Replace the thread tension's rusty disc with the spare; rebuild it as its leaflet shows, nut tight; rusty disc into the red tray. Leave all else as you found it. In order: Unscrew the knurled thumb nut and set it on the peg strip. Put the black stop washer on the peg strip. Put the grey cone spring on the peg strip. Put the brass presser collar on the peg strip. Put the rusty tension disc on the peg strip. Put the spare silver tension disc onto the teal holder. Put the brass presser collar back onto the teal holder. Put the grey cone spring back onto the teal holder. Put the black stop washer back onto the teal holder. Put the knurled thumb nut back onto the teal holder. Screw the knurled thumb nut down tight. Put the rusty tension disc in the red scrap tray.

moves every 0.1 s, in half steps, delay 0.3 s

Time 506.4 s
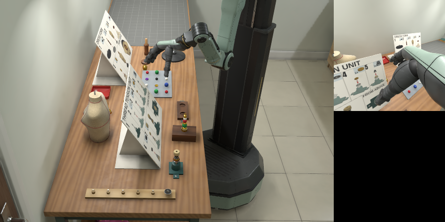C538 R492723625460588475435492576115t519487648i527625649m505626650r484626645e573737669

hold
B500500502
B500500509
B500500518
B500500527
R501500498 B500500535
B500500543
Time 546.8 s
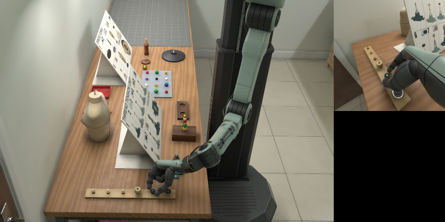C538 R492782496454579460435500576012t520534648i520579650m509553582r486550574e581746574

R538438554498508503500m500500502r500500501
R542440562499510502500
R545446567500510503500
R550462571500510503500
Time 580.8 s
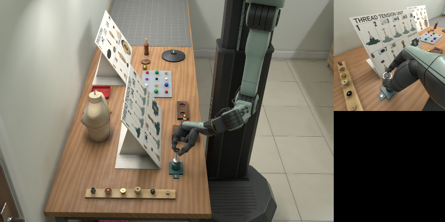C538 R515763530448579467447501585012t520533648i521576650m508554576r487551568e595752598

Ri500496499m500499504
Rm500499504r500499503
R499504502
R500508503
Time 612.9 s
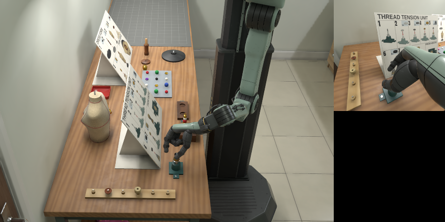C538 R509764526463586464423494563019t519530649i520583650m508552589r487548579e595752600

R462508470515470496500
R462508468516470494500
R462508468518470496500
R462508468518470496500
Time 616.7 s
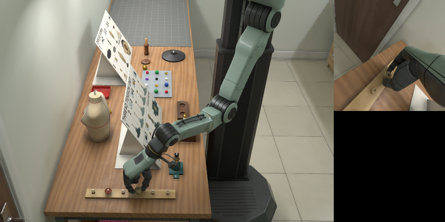C538 R476782495500600500404500470009t520535649i521575650m508552588r487549578e563740569

R502474501m500500496r500500497
R508464506500494500500m500500496r500501497
R519466518500486500500
R532470531500478500500m500500496r500501497
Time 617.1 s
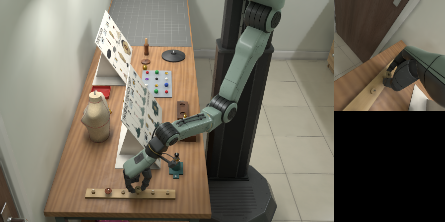C538 R476781495500600500404500470009t520536649i521575650m508552583r487549573e563740568

R544472542500468500500
R552474547501464498500m500501497r500501497
R553476550501462498500
R552476547501462498500
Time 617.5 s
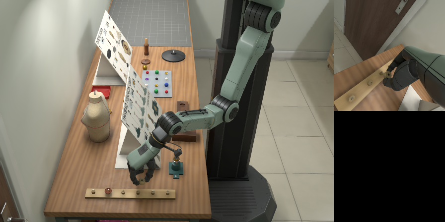C538 R481773500499600500409499458009t520536649i521575650m508553578r487550570e565742572

R552478547501462498500
R553476550500462497500
R553476550500462497500
R551476549501460498500
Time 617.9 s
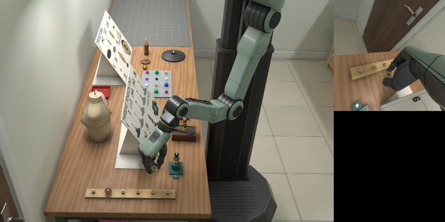C538 R493768510499600500425499434009t520536649i521575650m508553576r487551568e572747582

R552476547501460498500
R551480546502464497500
R546484543502466497500
R534496532501474498500
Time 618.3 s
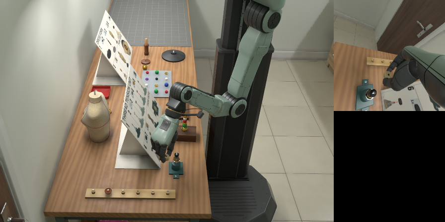C538 R505762521499600499447499415009t520536649i521575650m508553576r487551567e577749590

R519514518501486498500
R509520509
R502510501501498496500
hold
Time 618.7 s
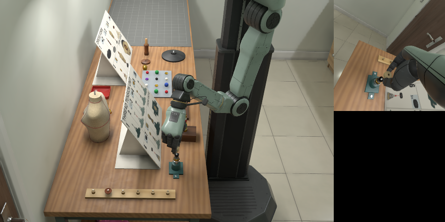C538 R513760529499600500467499406009t520536649i521575650m508553576r487551567e581751595

R500500500500500500500t502512497m500501500r500501500
hold
hold
R500504500
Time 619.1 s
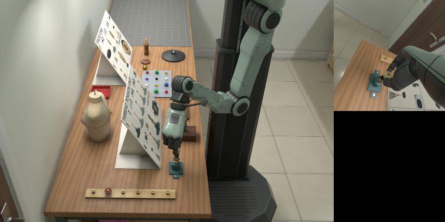C538 R514762530501600500469500405009t520536649i521575650m508554576r487551567e582751595

R497510500
R499510502
R500508500
R501506498
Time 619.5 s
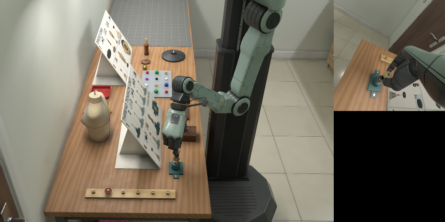C538 R514763530500600500469500405009t520536649i521575650m508554576r487552567e582751596

R500506500
R502504501
hold
hold
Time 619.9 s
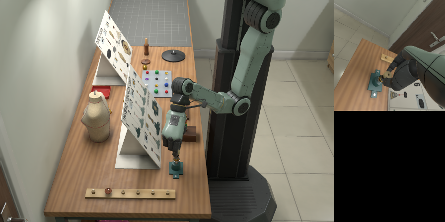C538 R514764530500600500469500405009t520536649i521575650m508554576r487552567e583751596

R502500501500532500500
R502500501500562500500
R503500500500572500500
R501500498502572501500
R500500500502570501500
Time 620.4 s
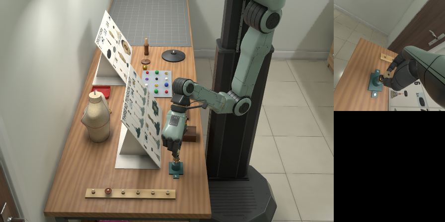C538 R514765530501600500459500409009t520536649i521576650m508554576r487552567e585751597

R500500500499570502500
R501500498499572502500
R501500498502574501500
R500500497502570501500t503512497i501487496
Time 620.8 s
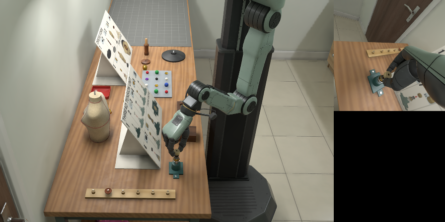C538 R514765530501600500418501443009t519536649i521576650m508554576r487552567e591752599

R500498497500544500500
R498494499501516498500
hold
hold
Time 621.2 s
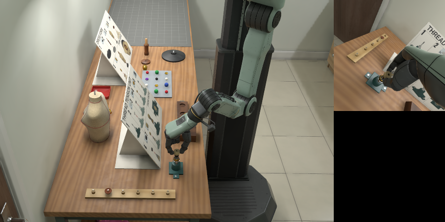C538 R514765530500600500400500494009t519536649i521575650m508554576r487552567e590752595

hold
R500500500
hold
hold
hold
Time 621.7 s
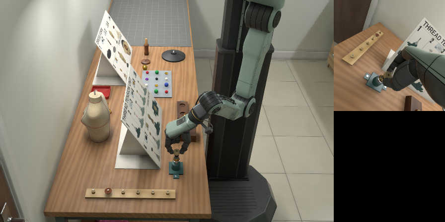C538 R514765530500600500400500501010t520536649i521575650m508554576r487552567e589751593

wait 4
Rt502509498i501492498
Rt500503499i500498499
R500500500t500499500i500501500
hold
Rt500499500
Ri500501500
Rt500497500i499503500
Rt500496500i499504500
Rt501497500m500500501r500499501
Rt501500500m500498505r500498506
R498500503500496500500t500501500m500500507
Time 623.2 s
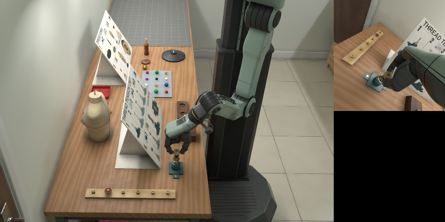C538 R514765530500600500400500501014t519533649i520578650m508554576r487552567e589751593

R487500518500484500500m500499508r500499507
R481500526499474502500m499500505r500499506
R484498501499470502500r500499505
R493498468500470500500m500500503
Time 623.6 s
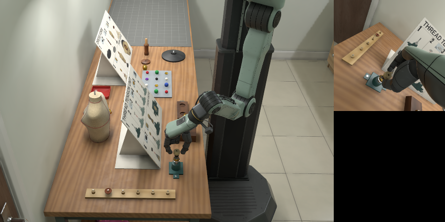C538 R514765531500600500400500499017t520531649i520581650m509553580r487550572e589751593

R502500452500470500500t501502500
R514500453499468502500m500500503
R534502480499468502500t507510499
R546502511500468500500t504509499
